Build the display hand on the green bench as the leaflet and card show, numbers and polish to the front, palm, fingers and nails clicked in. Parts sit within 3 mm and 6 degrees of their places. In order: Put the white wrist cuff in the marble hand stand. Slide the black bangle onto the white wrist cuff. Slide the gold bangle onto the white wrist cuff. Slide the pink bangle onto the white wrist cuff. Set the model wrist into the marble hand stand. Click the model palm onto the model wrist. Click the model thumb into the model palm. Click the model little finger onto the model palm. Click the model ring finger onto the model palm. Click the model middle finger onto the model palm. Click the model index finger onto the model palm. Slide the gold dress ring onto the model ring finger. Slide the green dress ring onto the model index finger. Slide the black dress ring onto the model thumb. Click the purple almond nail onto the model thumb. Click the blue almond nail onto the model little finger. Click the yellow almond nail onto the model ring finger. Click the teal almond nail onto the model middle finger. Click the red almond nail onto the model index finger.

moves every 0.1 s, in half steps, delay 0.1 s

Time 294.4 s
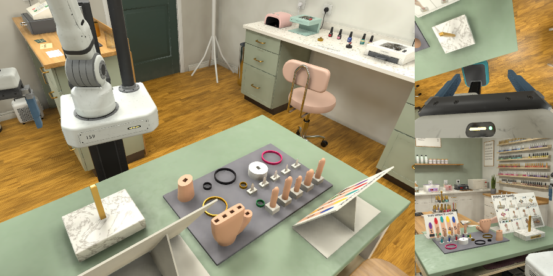C536 R392586377501600499408500460110e394498465

hold
R500494500
R500482500e500482500
R500464500e500464500
R500450500e499452502
R500446500e501454503
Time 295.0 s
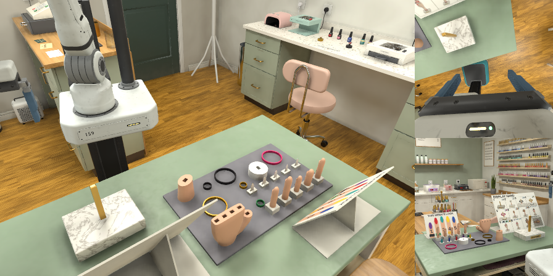C536 R393581377501600499408500460110e394494465

R500448500e501456503
R500454500e500458500
R500460500e500458500
R500466500e499458497
R500478500e500464496
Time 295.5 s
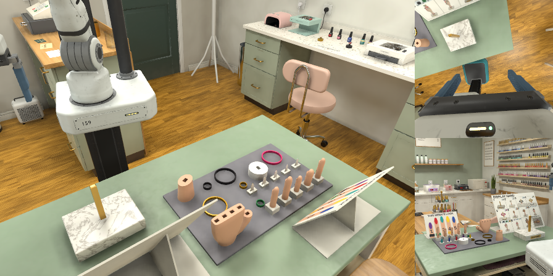C536 R393568377501600499408500460110e394481466

hold
hold
hold
hold
hold
B503500504
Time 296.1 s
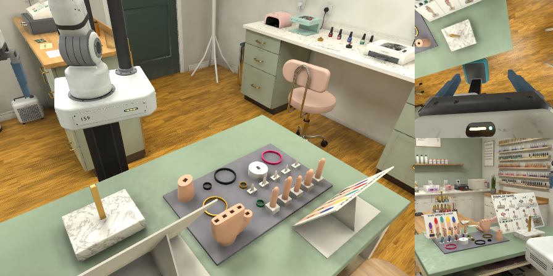C536 R393567377501600499408500460110e394478465

B511500514
B522501531
R505502496 B532501548
B539501561
B541502569
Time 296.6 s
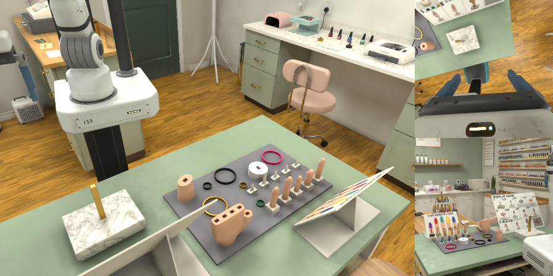C536 R404567369501600499411500455110e402478455

R502498501 B538503569
B530503561
B519505544
R496500502
hold
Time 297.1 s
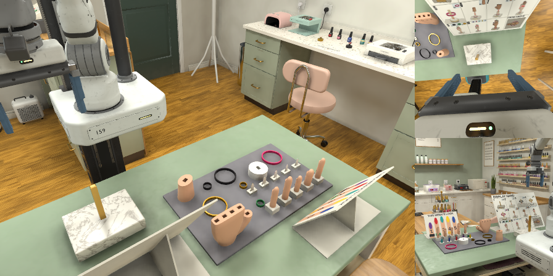C536 R431567358500600500419500441110e412478444

R495498503
hold
hold
hold
R517510511502500501463 B500500500
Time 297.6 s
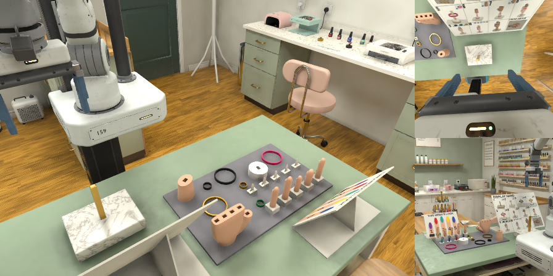C536 R430567358501600500419500441110e412478444

R539524519505502504500
R562540532509504505500
R577550539509504505500
R585554545510504506500
R589556547510504506500
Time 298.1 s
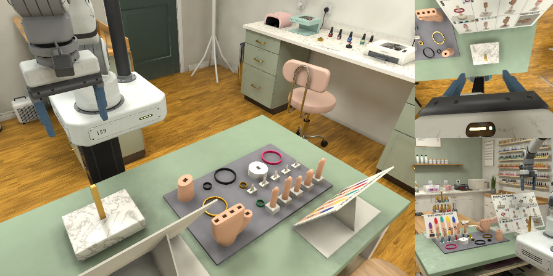C536 R444576365497600505418501443077e417479441

R591556548512504505500
R591556548512504505500
R589556547512504505500
R589558547512504505500
R589558547512504505500
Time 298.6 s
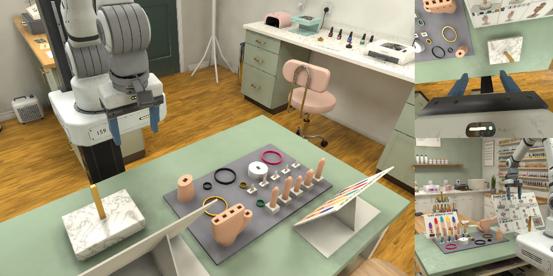C536 R464589376492599514416501446073e427483435

R589556547512504505500
R590554545512506505500
R590556545510506506500
R589556547510504506500
R589556547512504505500
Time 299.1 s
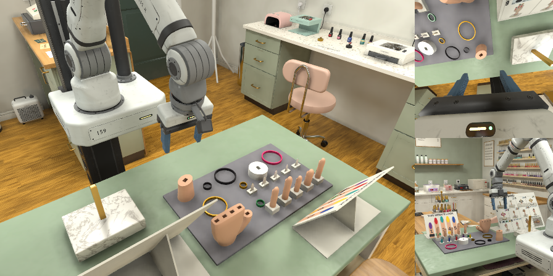C536 R488603388487596525414501450073e444491427

R589556547512504505500
R590556545512504505500
R592556546512504505500
R590556545512506505500
R590556545512506505500
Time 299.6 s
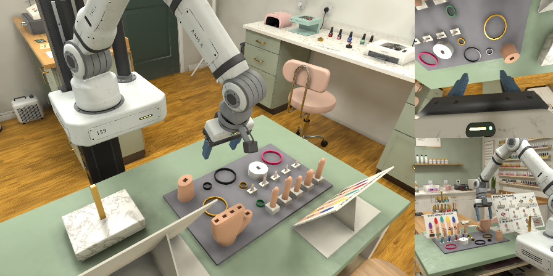C536 R511618400482592535412501453073e464505423

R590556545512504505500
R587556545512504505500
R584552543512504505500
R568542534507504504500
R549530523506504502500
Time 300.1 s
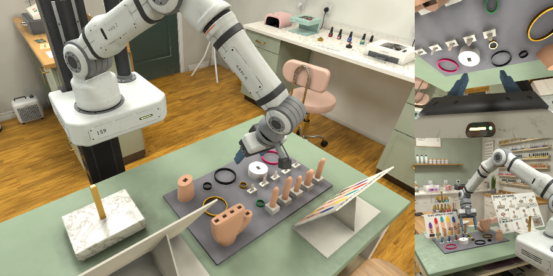C536 R536633413478586546410501456073e485528423

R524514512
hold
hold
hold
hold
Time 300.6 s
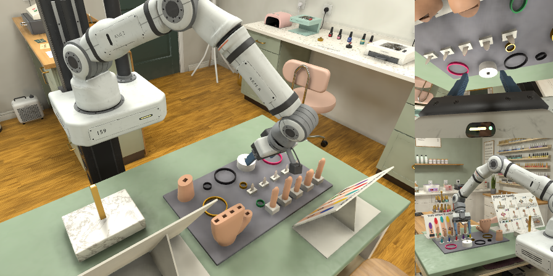C536 R540636415478585548409501458073e487532423

hold
R496502507500506500500
R490504515500514500500
R481508526500524500500
R476510532500530500500
R473512535500532500500
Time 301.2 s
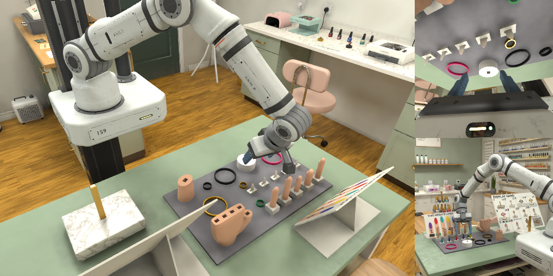C536 R537638419484585550405501469073e484527424

R476512535502532501500
R480510527502526501500
R486506520501518498500
R494502510
R497500503500504500500
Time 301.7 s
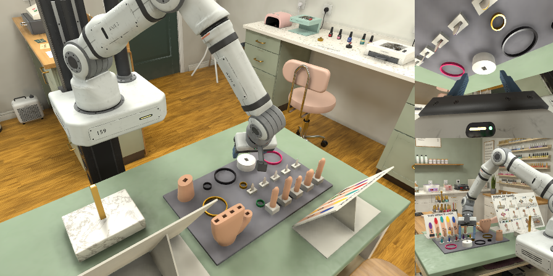C536 R533640426495585553401501490073e481522425

hold
hold
hold
R499514502
R500528500
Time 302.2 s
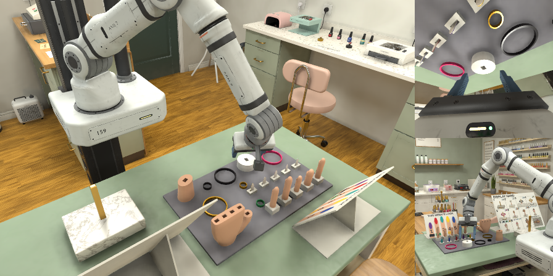C536 R533640426496585553400501492073e481521425

R500534500
R500530500
R499522502
R500512500
hold
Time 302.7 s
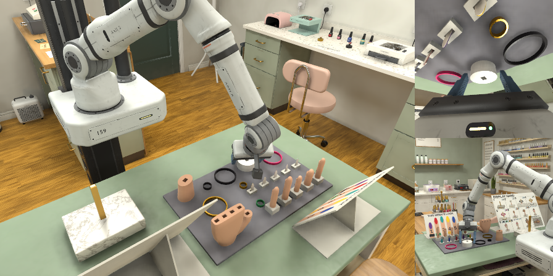C536 R533648426496585553400501492073e483526424

R500502500
R500500500500500500460
R500500500500498500460
R500500500500500500460
R499500502500500500460
R499500502500500500460
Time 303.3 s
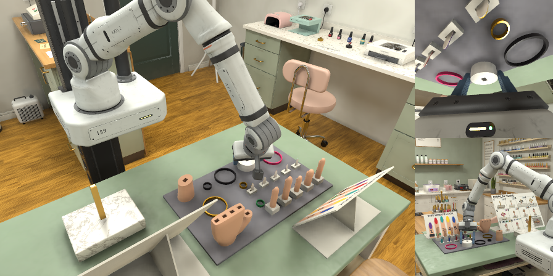C536 R533648426496585553400501491059e484526423

R500500500500500500490
R500500500500500500490
R500500500500500500490
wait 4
R496478499500498500500
R490454494500494500500
R464438480498482499500
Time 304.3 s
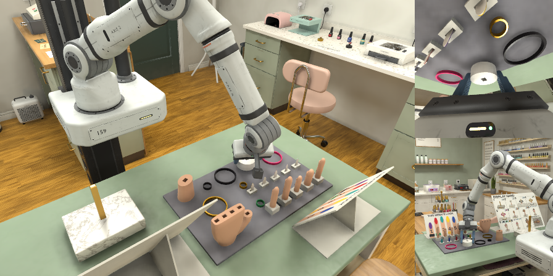C536 R532644425495585553401501489057e482523424

R438438468500470500500
R423446458502462501500
R418456454502460501500
R417462453499458502500
R417462453499458502500
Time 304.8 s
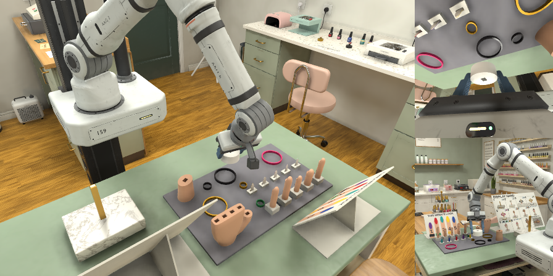C536 R513631415480585548409501460057e473513422

R417462453499458502500
R418462454502458501500
R417462453502458501500
R417462453499458502500
R418462451499458502500
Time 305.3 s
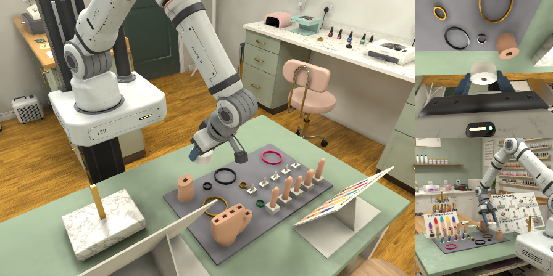C536 R492622403464585538429501430057e463505422

R419462453499458502500
R421462451499460502500
R418464451499460502500
R418466451499458502500
R421470451500458500500
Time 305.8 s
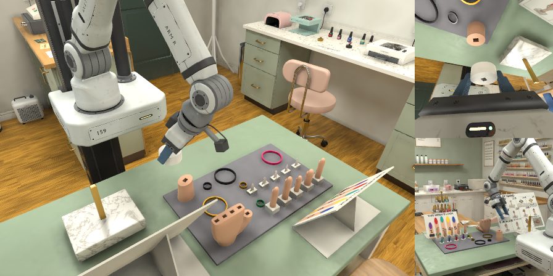C536 R471613391453586522458500409057e452497424

R422476450500458500500
R421480451500458503500
R421486451499458502500
R422488450499458502500
R422494450499458502500
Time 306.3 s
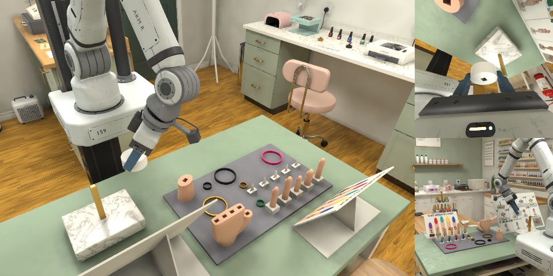C536 R451608378448585503493499400057e441491426

R424498451500458500500
R428500455500462500500
R437500460499466502500
R455504473499476502500
R476508485500486500500
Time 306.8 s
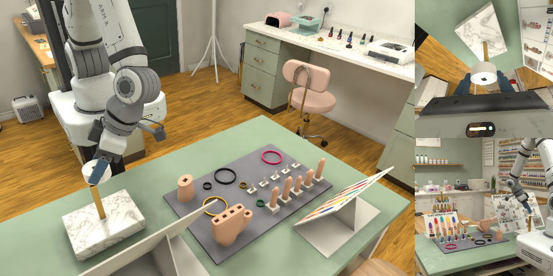C536 R434608367449585487524499403057e433488426

R492508494500494500500
hold
hold
hold
hold
R498504499
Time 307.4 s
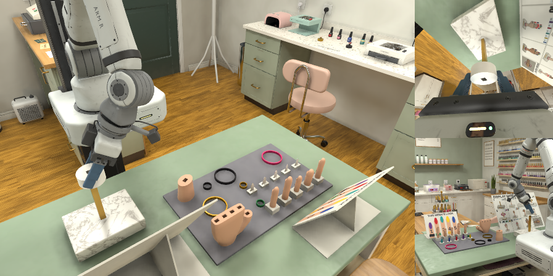C536 R433609367450585485526499404057e432488425

R498508496
R498510493
R500508494
R500508497
R498508499
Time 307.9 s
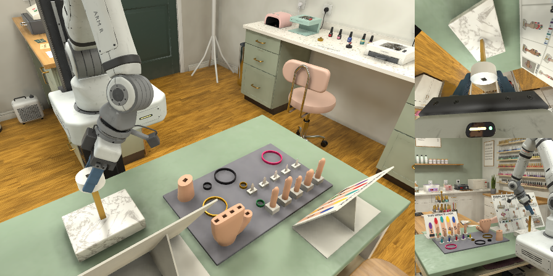C536 R433611365449585486526499403057e433489424

R500510500
R500514500
R500526500
R500540500
R500550500
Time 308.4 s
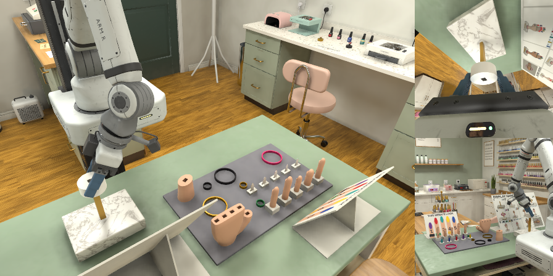C536 R433616365450585485526499404057e434490421

R500554500
R499556502
R499556502
R500554500
R502552501
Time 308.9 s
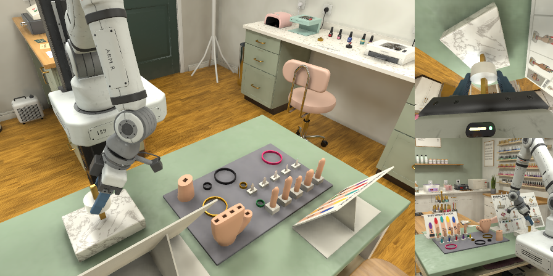C536 R433632365449585485526499404057e441500410

R502548501
R500540500
R500526500
R500512500
hold
